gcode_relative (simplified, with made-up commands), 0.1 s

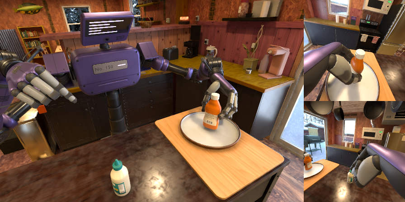R 672 -306 1321, 32 59 -74, 91 4 42, 0, tips 37 77 140, 30 84 218, 11 76 130, -17 70 116, -39 68 105. L 825 362 1111, 17 -69 -71, -97 -23 0, 72, tips 26 -33 217, 36 -131 219, 7 -130 220, -22 -126 213, -48 -156 191. Camera 1319 -278 1595, -78 41 -48, 48 87 -5

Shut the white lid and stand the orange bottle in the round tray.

T2 G91 G1 X0.6 Y-0.1 Z-0.6 A0.0 B0.0 C0.0 S57.0
